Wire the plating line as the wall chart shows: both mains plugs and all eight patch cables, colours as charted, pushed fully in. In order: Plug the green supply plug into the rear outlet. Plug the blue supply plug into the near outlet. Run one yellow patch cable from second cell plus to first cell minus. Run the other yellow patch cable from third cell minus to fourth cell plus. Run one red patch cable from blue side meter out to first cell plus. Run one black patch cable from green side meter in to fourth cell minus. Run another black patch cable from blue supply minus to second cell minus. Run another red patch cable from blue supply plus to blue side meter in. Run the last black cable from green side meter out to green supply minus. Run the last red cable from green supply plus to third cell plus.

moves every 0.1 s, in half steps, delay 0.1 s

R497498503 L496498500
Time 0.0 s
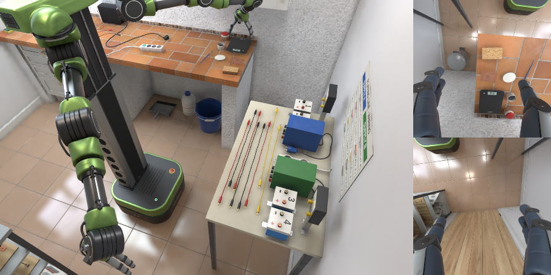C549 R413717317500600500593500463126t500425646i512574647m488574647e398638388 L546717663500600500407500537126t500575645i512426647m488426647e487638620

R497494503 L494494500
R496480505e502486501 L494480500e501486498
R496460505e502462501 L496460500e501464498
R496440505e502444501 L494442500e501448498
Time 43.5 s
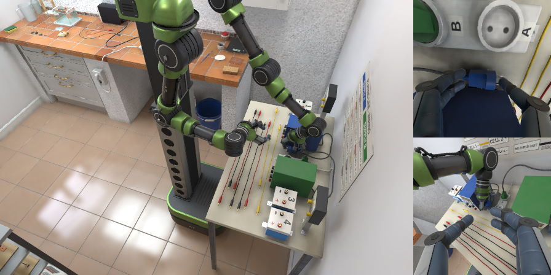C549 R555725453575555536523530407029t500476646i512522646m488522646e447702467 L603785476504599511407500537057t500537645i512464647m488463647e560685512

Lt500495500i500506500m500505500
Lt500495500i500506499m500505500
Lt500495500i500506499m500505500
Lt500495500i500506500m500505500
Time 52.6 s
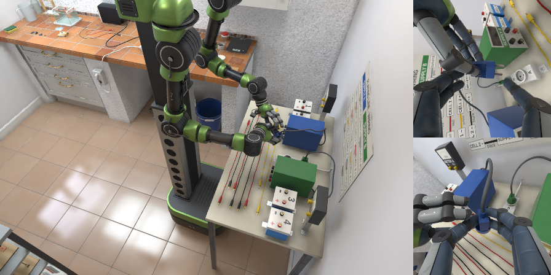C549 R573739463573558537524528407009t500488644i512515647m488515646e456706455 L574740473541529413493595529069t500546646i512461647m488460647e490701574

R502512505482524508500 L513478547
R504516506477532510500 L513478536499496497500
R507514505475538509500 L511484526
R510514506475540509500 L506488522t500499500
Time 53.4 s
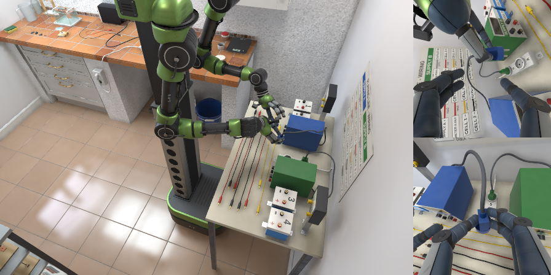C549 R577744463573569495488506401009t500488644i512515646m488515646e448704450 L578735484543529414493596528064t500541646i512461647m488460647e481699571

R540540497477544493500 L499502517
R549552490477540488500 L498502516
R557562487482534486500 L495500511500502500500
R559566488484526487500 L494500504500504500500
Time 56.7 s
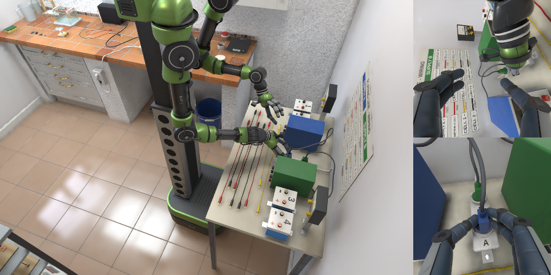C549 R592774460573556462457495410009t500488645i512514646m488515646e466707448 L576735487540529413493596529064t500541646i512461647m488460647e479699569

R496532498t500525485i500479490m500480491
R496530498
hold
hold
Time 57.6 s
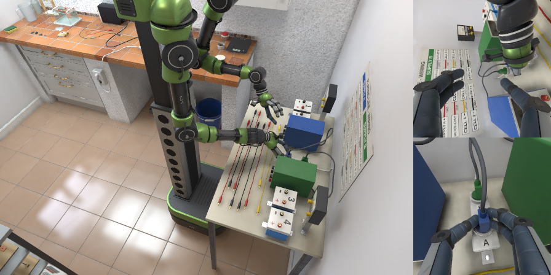C549 R592776460574555461457495410009t500489643i512515646m488515645e468707448 L576735487541529413493596529064t500541646i512461647m488460647e479699569

R496510498
R496504498
R496500498503500503500t500519491i500483493m500484494
R496498498t500507497i500494498m500495498
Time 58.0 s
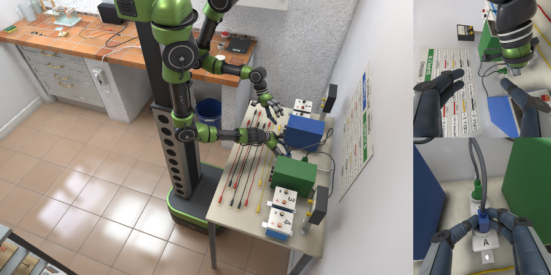C549 R592776460573556462457495410009t500488643i512515646m488515645e467707448 L576736487540529413493596529064t500541646i512461647m488460647e479699569

Rt500499500i500501500m500501500
Rt500498500i500502500m500502500
Rt500498500i500503500m500503500
Rt500498500i500503500m500503500
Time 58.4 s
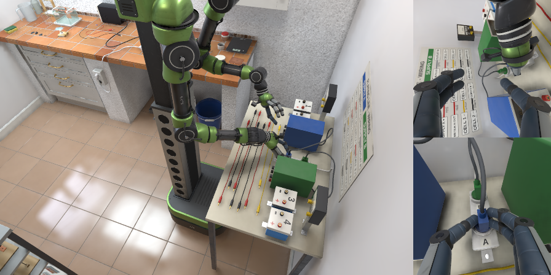C549 R591776459573557462457495410015t500485644i512517646m488517645e466707448 L577736487540529413493595529064t500541646i512461647m488460647e479699569

Rt500499499m500502500
Rt500499499m500499500
R497500501t500496500i500503500m500501500
R492496503t500495501i500503500m500503500
R484488508t500494502i500503500m500504501
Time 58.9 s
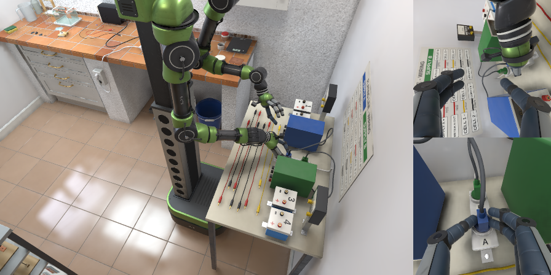C549 R591776459573557462457495410018t500483643i512519646m488518645e466707448 L577736486540529413493595529064t500541646i512461647m488460647e479699569

R468478515499498502500i500502500 L499500502500498500500
R451468519497494503500t500497501m500502501 L500502504502496501500
R433462516492488508500 L503508510505492504500
R416462504488482513500 L507514516508488508500
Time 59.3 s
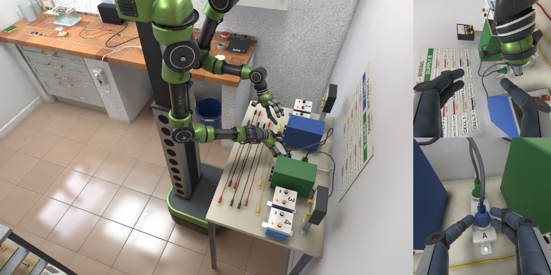C549 R587773461573558463458494409027t500478645i512522646m488522646e462707447 L577736487541529414492595529064t500541646i512461647m488460647e479699569

R408466486482476517500t500499500 L511520522510484513500
R405470468480472518500 L515524528513482516500
R409474454479470519500 L516526530513480516500
R417478449480470518500 L516524530513480516500
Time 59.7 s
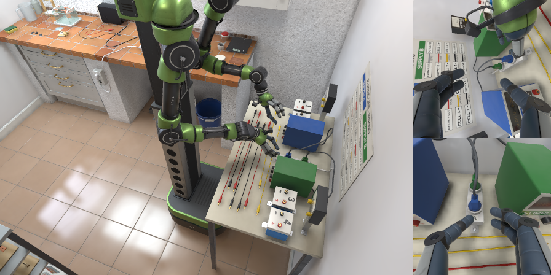C549 R574768460572560466469484406029t500476645i512522646m488522647e449704444 L579739490545536418485593532064t500541646i512461647m488460647e479699569

R434484456483476515500 L512520524512484513500
R451488467487482510500 L510514517509488510500
R471494482 L506510511
hold
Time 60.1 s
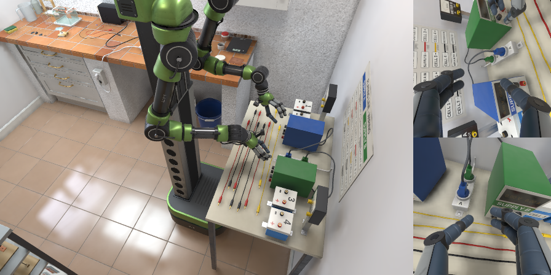C549 R562765453571563470485473405029t500476645i512522646m488522647e437701447 L581742494550544425474590536064t500541646i512461647m488460647e481700568

L501502503502498501500
hold
hold
hold
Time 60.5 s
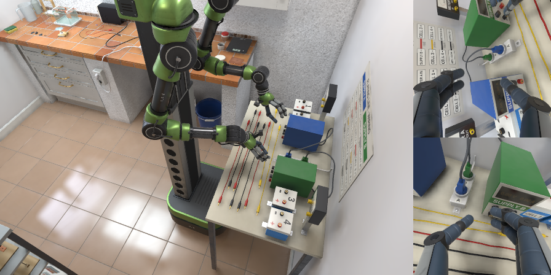C549 R561764452571564471487471405029t500476645i512522646m488522647e436700448 L581743495550546427473589537064t500541646i512461647m488460647e481700567

Li500499500
Lt500505501i500494501m500495501
Lt500516502i500484502m500484502
Lt500525502i500477502m500475502
Lt500525500i500472499m500475500
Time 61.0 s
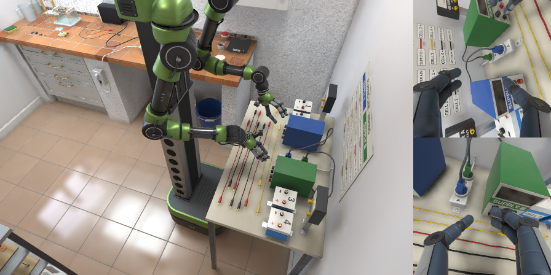C549 R561764452571564471487471405029t500476645i512522646m488522647e436700448 L581743495550546427473589537091t500555648i512447649m488447649e481700568

Li500479497m500482498
Lt500511497m500488497
Lt500506498m500493498
hold
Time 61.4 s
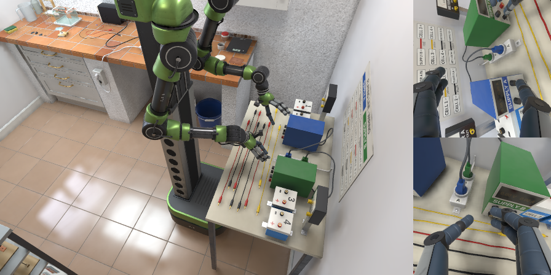C549 R561764452571564471487471405029t500476645i512522646m488522647e436700448 L581743495550546427473589537126t500572646i512427647m488429647e481700568

Ri500501500m500501500 Li500499500
Rt500492503i500508503m500508503
Rt500476505i500523504m500523504
Rt500462503i500540502m500540502
Rt500457498i500542498m500542498
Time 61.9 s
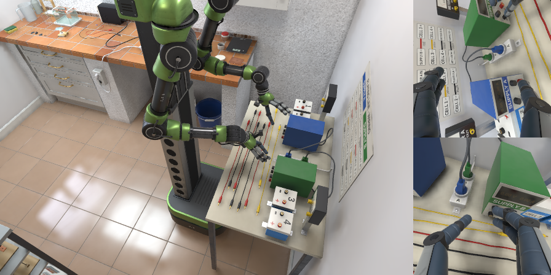C549 R561764452571564471487471405055t500463649i512535650m488535650e436700448 L581743495550546427473589537126t500575645i512426646m488426646e481700568

Ri500529497m500529497
Rt500483496i500517496m500517496
hold
Ri500504499
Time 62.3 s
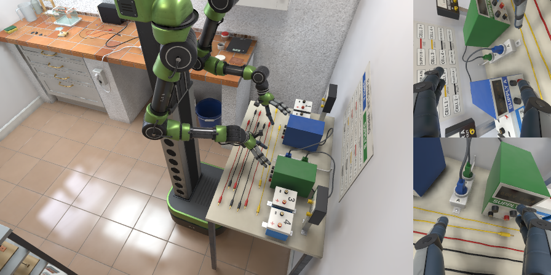C549 R561764452571564471487471405126t500427647i512570648m488570648e436700448 L581743495550546427473589537126t500575645i512426646m488426646e481700568

R499498497t500503499i500497499m500497499 L498500499t500495500i500504500m500505500
R495496487497498503500t500511500i500488500m500489500 L494500498502500501500t500488500i500512500m500513500
R486494471494496508500t500511500m500488500 L489502495503500503500t500488500i500512500
R474490442487494516500t500511500i500489500m500489500 L482502492505500504500t500489500i500511500m500512500
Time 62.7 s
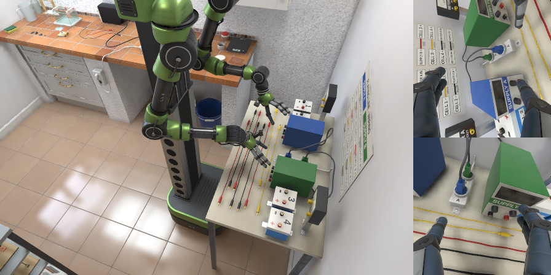C549 R560764451571564471488470405117t500432646i512566647m488566647e436700449 L581743495550547427472589537116t500567646i512434647m488434647e481700568

R460484414482494523500t500510500i500489500m500489500 L472504489508498508500t500489500i500511500m500512500
R449478393480492528500t500511500i500489500m500489500 L466504488510498508500t500488500i500511500m500512500
R443476381478490532500t500510500i500489500m500489500 L462504487511498509500t500489500i500511500m500512500
R441474376477488534500t500510499i500489498m500489499 L463504485511498511500t500489499i500511500m500512497
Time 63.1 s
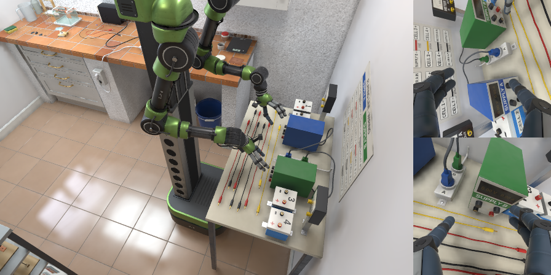C549 R554762437564569468496461408091t500445646i512553647m488553647e436700458 L577744493549551430469586541089t500554646i512447647m488448647e482699572

R440474374477486534500t500510497i500488494m500489495 L463504485513498512500t500489494i500511495m500512492
R440472372480486533500t500511493i500488489m500488490 L463504485511498511500t500488489i500511491m500513487
R439472369481486531500t500513487i500487486m500487485 L463504485511498509500t500487485i500513485m500512487
R438472371482486529500t500513486i500489489m500489488 L463504485511498509500t500488489i500512488m500511491
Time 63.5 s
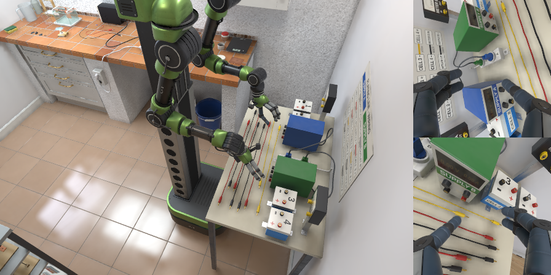C549 R546758420556575464509452413067t500456643i512539641m488540643e441701466 L572745491547558433464582545063t500541641i512459643m488462640e485700575

R435470374482486527500t500511490i500489494m500490493 L465504486511498509500t500489493i500511492m500510495
R429470378483486525500t500511495i500490498m500490498 L465504486511498509500t500490498i500510497m500509499
R424468380482486523500t500510498i500488499m500488499 L465504486510498508500t500488499i500510499m500512500
R418468384483488521500t500513500i500492500m500489500 L465504486510498508500t500497499i500502499m500501499
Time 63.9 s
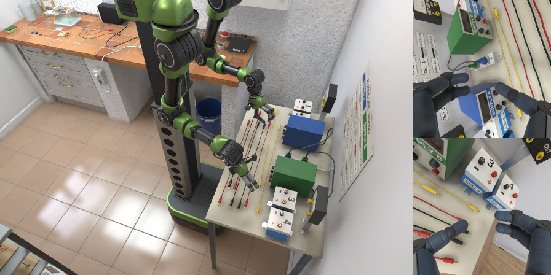C549 R537754400548579462523446419039t500470630i512526631m488527631e453703468 L566745489545564438459577549037t500527630i512473631m488475631e489700577

R413466391481488520500t500505500i500495500m500495500 L464504487510498508500t500492496i500506497m500506497
R406464397481488520500t500505500i500496500m500496500 L464504487512498507500t500495500i500505500m500504500
R401462403481488520500t500502499i500498499m500498499 L464502487512498507500t500496501i500504501m500504501
R394462411482488518500t500505497i500496498m500496498 L462502487510498506500t500498502i500503501m500503501
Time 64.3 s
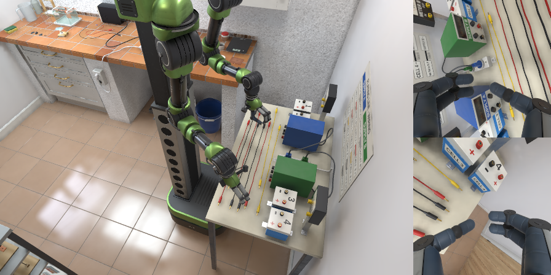C549 R522748380543580457536441427019t500480630i512517631m488517631e463705465 L560746486543570443455572553019t500518628i512481630m488482630e495701579

R388458419480488518500t500502499i500499499m500498499 L462504487510498508500t500498499m500502499
R384454429480488518500t500504498i500497499m500497499 L462504487510498508500t500491495i500507497m500507497
R381450436480488518500t500499501i500500501m500500501 L462504487511498509500t500499500i500501500m500501500
R378448445480488518500t500502500i500498500m500498500 L462502487512498507500t500496499i500503499m500503499
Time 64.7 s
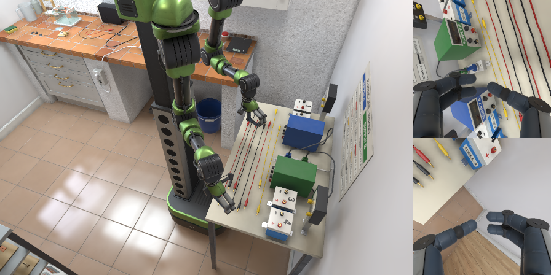C549 R504742367539578452546438437013t500484628i512515629m488514629e468706463 L554747484540575447451566557010t500513627i512485629m488487629e499702579

R377444452481488516500t500499502i500501501m500502501 L461502488512498507500t500505503i500499502m500497502
R375442462482488517500 L462502487510496506500
R374440470482490517500 L462504487510496508500t500504502i500499501
R375440479484490517500 L464504487510498506500
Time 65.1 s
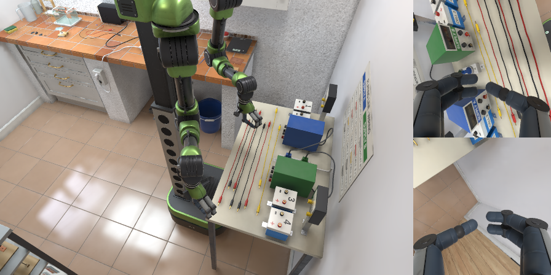C549 R488734360537577448554436445014t500484629i512515630m488515630e471706462 L549748482539579452448561560013t500515629i512485630m488486630e503703577

R381442486484492517500 L465502490510498506500
R402450492488494514500 L473502493
R427462498491496511500 L478502495505498504500
R457476500
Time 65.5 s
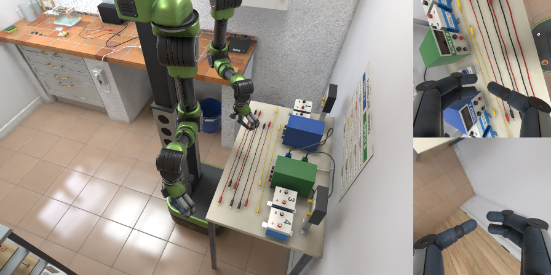C549 R468724357533575443562437454015t500484630i512515630m488516630e473707458 L543748480537583457445556562015t500517630i512484631m488485631e507704574

hold
hold
hold
hold
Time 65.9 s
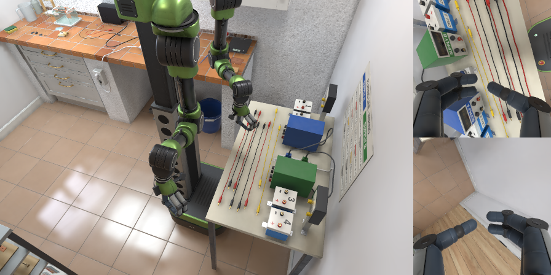C549 R464722357532575442564438455015t500484630i512515630m488516630e473707457 L542749480536583458444555562015t500517630i512484631m488485631e507704574

R499500502
hold
hold
L501498503
R501500503
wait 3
B500500501
B501501508
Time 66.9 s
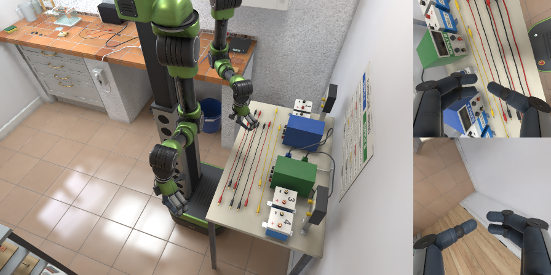C549 R464723357532575442564438455015t500484630i512515630m488516630e473707458 L542748480536583458444555562015t500517630i512484631m488485631e507704574

B503504521
B506507537
B508510550
B510512561
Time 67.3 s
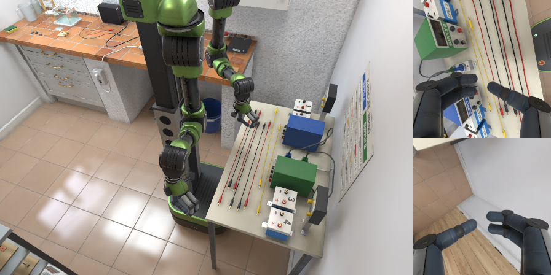C549 R477723357537575445567438460015t500484630i512515630m488516630e478707459 L546748486539583461440555558015t500517630i512484631m488485631e505704577

B510514569
B511515573
B511514573
R495498502 B510513570
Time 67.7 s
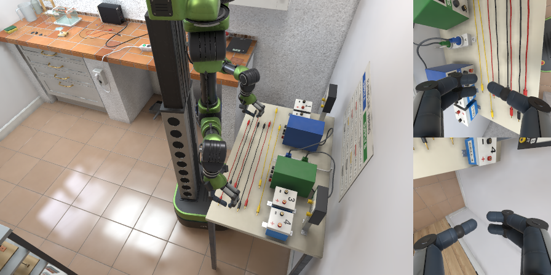C549 R515723366547575453574438475015t500484630i512515630m488516630e493707464 L556748506546583470429555544015t500517630i512484631m488485631e496704585

B509512564
B508511554
B506508541
B504505526
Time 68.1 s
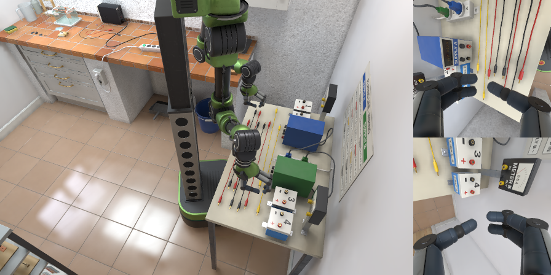C549 R546722380555575463578438489015t500484630i512515630m488516630e509707473 L560748525551583479422555530015t500517630i512484631m488485631e486704592

B502502512
hold
hold
hold
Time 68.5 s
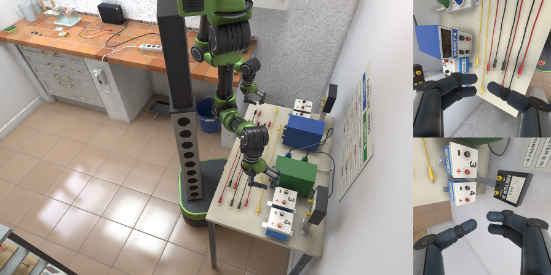C549 R549722381556575464578438491015t500484630i512515630m488516630e510707474 L560748527552583480422555529015t500517630i512484631m488485631e484704593

hold
hold
hold
R499504502 L499504502
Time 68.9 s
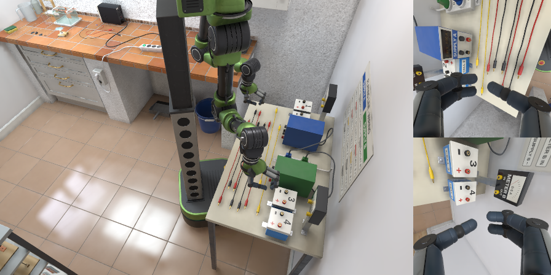C549 R549723381556575464578438491015t500484630i512515630m488516630e510707474 L560748527552583480422555529015t500517630i512484631m488485631e484704593

R497516501e500518500 L497516501e500518500
R498536499e500536500 L498536499e500536500
R498554499e499552502 L498554499e500552500
R500562500e498556504 L500564500e500556500
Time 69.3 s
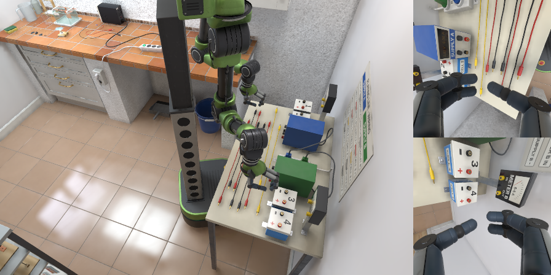C549 R549726381556575464578438491015t500484630i512515630m488516630e510709475 L560752527552583480422555529015t500517630i512484631m488485631e484706593

R499564502e498556504 L499564502e499556502
R499556502e500556500 L499556502e500556500
R499538502e502552496 L499540502e500550500
hold
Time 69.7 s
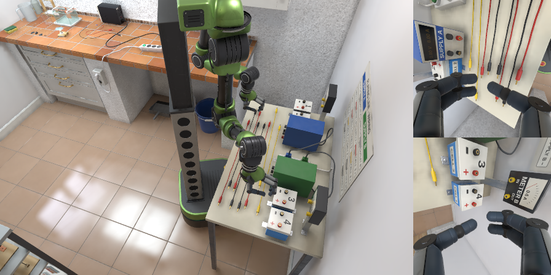C549 R549736381556575464578438491015t500484630i512515630m488516630e510718475 L560762527552583480422555529015t500517630i512484631m488485631e484715593

hold
hold
L497500501
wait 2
R496514505503500503500 L502504490
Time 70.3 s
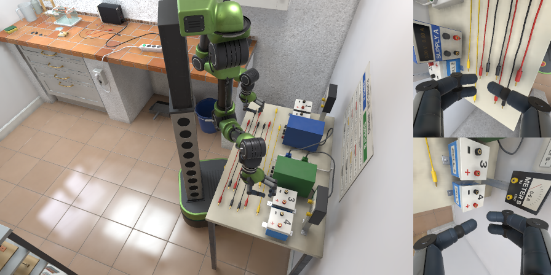C549 R549737381556575464578438491015t500484630i512515630m488516630e510722474 L560763527552583480422555529015t500517630i512484631m488485631e485719593

R492530510507502505500 L507510477499500502500
R489562517513504512500 L520522452500502506500
R486588524517506516500 L528532432501502509500
R485610531522506520500 L535540410502502512500
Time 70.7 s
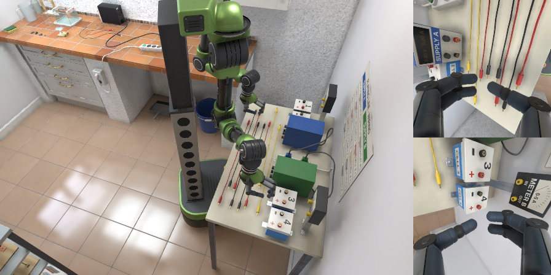C549 R548743383552578466580441487015t500484630i512515630m488516630e509722476 L562765522550584480421554529015t500517630i512484631m488485631e490721588

R482622534525506523500 L538542401502502512500
R480626537527506524500 L538542397501502513500
R480626539527508524500 L539540395499502513500
R487616538525508523500 L542532392503502514500
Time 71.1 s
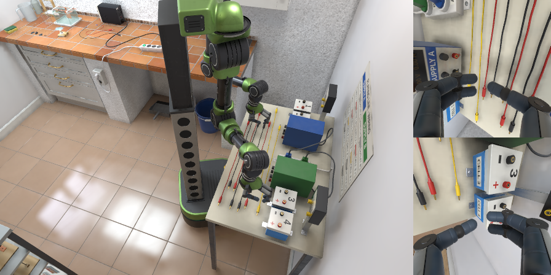C549 R546760387543587475585452479015t500484630i512515630m488516630e509721477 L567771509545587480418549530015t500517630i512484631m488484631e499722579

R497606533525508523500 L547524390507502514500
R507588525522506524500 L546512400511502515500
R515570517521504522500 L539502415514502514500
R516548509515504517500 L525496443
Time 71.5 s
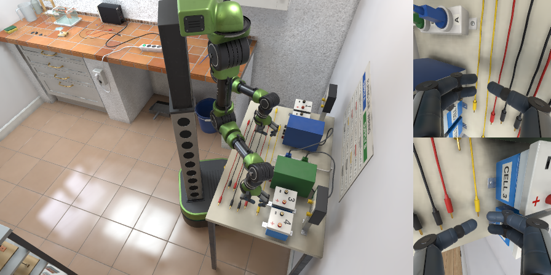C549 R545778393530594486589467469015t500484630i512515630m488516630e509722475 L574776492538591483415542532015t500517630i512484631m488484631e513720562

R510532506510502513500 L512496470506500507500
R505518504 L504496491
R500510504
R499504502
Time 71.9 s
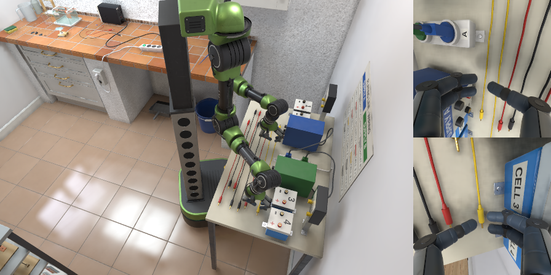C549 R547785394522597492591477466015t500484630i512515630m488516630e511722470 L578776485534593487413536534015t500517630i512484631m488484631e520717553

hold
hold
hold
L497500501
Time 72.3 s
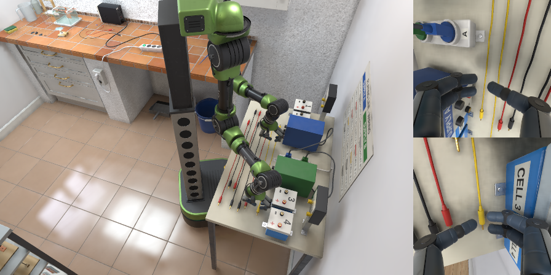C549 R547786394521597492591477466015t500484630i512515630m488516630e511722469 L578776485533593487413536534015t500517630i512484631m488484631e520717553

hold
hold
hold
hold
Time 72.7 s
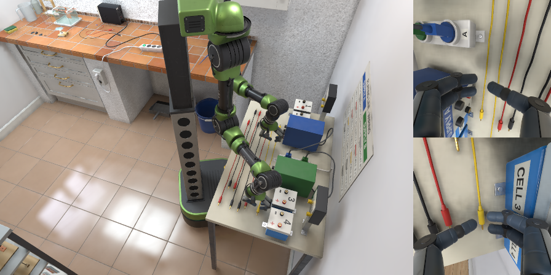C549 R547786394521597492591477466015t500484630i512515630m488516630e511722469 L578776485533593487413536534015t500517630i512484631m488484631e520717553

R497498501
L497498503
L497498503
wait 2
R501504503
R504510502499500497500
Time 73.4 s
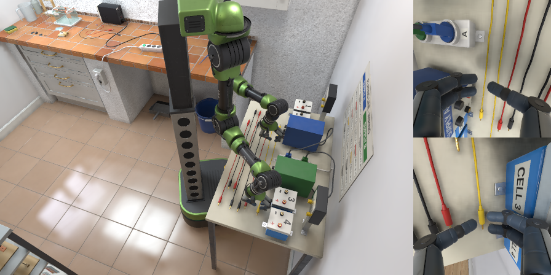C549 R547786394521597492591477466015t500484630i512515630m488516630e511722469 L578776485533593487413536534015t500517630i512484631m488484631e520717553

R504518502
R502522501500500500500
R497524503503500508500
R495520502505500513500
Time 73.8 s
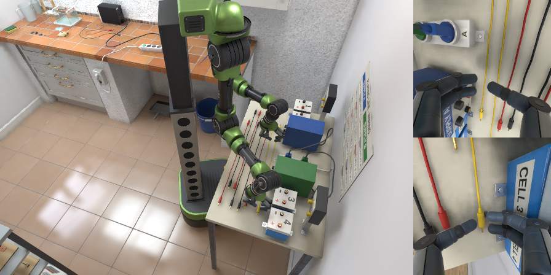C549 R547788394522597492591476466015t500484630i512515630m488516630e511722469 L578776485533593487413536534015t500517630i512484631m488484631e520717553

R494518504505500513500
R495516502503500510500
R497514503502500505500
R497510503
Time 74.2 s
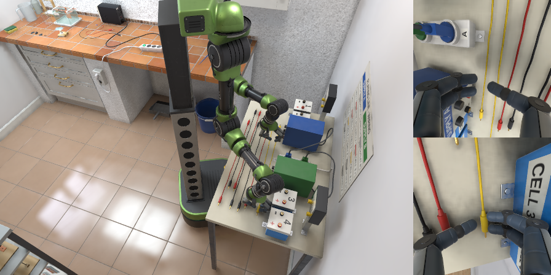C549 R547791394516599494592483466015t500484630i512515630m488516630e512722466 L578776485533593487413536534015t500517630i512484631m488484631e520717553

hold
Rt500498501
hold
R499504502t500502501i500496500m500496500
